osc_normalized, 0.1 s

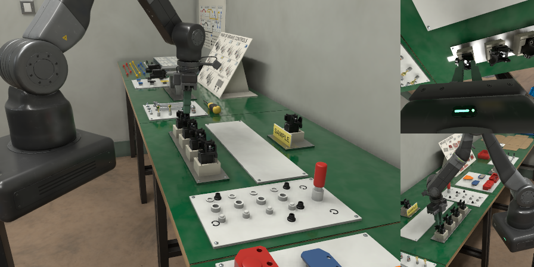R 472 -136 93, -4 4 -100, -78 -63 0, 16. Base. Camera -393 -738 406, 79 50 -35, 54 -84 0

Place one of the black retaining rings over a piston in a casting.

[-0.003, -0.001, 0.002, 0.000, 0.000, 0.000, 0.43, 0.000, 0.000, 0.000]
